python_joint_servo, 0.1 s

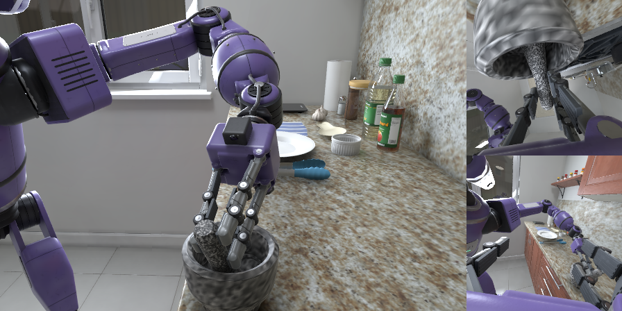R joints 68 39 10 110 -50 89 -31, 454 -49 1212, -36 93 -7, 93 36 -4, 128. L joints -51 122 66 102 1 27 86, 633 183 1043, 45 -78 -43, 88 48 6, 26. Torso joints 388. Camera 891 -23 1268, -70 63 -35, 67 74 -1
right.servo_j([1.188, 0.686, 0.173, 1.917, -0.870, 1.547, -0.534])
right.gripper.move(0.128)
left.servo_j([-0.889, 2.123, 1.152, 1.781, 0.014, 0.474, 1.504])
left.gripper.move(0.026)
torso.move(0.388)

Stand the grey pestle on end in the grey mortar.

right.servo_j([1.188, 0.686, 0.174, 1.916, -0.870, 1.548, -0.535])
left.servo_j([-0.891, 2.126, 1.152, 1.781, 0.018, 0.470, 1.500])
left.gripper.move(0.052)
